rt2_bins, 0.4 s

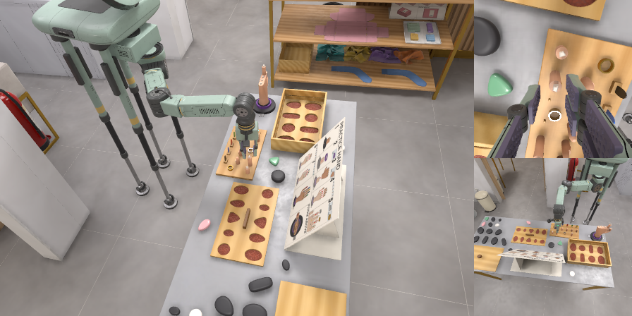R 822 -227 97, 0 0 -100, -92 -39 -1, 30. Base. Camera 1274 -1027 1125, -36 55 -75, 89 44 -10

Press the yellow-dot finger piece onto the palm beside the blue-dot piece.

0 126 127 105 128 128 132 191 128 128 128
